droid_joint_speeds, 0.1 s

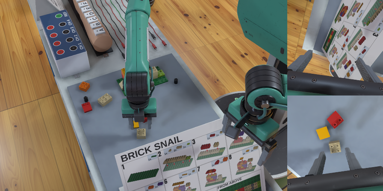R joints 97 13 -111 71 -76 75 0, 688 -43 73, -1 0 -100, -81 58 1, 49. L joints 112 49 -96 94 105 -100 45, 602 298 297, 1 0 -100, 0 -100 0, 110. Torso joints 535. Base. Camera 1057 545 1020, -36 -55 -75, -81 58 -3

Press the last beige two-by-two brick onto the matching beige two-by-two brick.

[0.00, 0.00, 0.00, 0.00, 0.00, 0.00, 0.00, 0.56, 0.00, 0.00, 0.00, 0.00, 0.00, 0.00, 0.00, 0.00, 0.000, 0.000, 0.000, 0.00]
